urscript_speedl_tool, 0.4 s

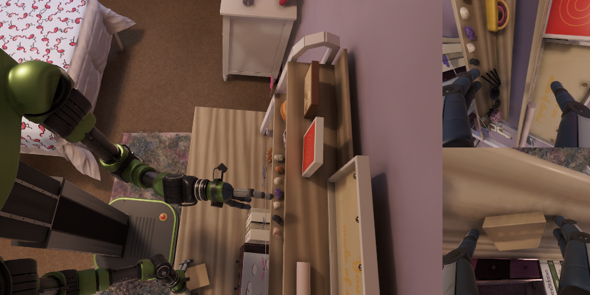R -126 1517 -40, 41 91 11, -24 0 97, 126, tips 0 -72 146, 12 71 147, -12 71 147. L 102 918 184, 93 35 -12, 35 -94 -4, 118, tips 0 68 146, 12 -67 147, -12 -67 146. Camera 1539, 0 94 35, 100 0 0

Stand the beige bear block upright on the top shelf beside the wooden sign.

speedl(in_tool([0.000, 0.000, 0.000, 0.00, 0.00, 0.00]), a=5) # right
rq_move(22) # right
set_thumb([0.000, 0.015, 0.000]) # right
set_index([0.000, -0.014, 0.000]) # right
set_middle([0.000, -0.016, 0.000]) # right
speedl(in_tool([0.000, 0.000, 0.000, 0.00, 0.00, 0.00]), a=5) # left
rq_move(16) # left
set_thumb([0.000, 0.000, 0.000]) # left
set_index([0.000, 0.000, 0.000]) # left
set_middle([0.000, 0.000, 0.000]) # left
